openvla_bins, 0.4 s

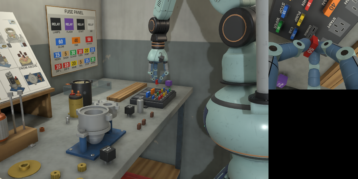R 107 -44 1143, -1 96 26, -91 -12 40, 2, tips 0 -12 145, 3 6 145, -7 6 143. Base. Camera 329, 0 -97 -26

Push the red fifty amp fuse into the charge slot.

129 134 129 128 128 128 78 128 128 128 128 128 128 128 128 128 128 128 128
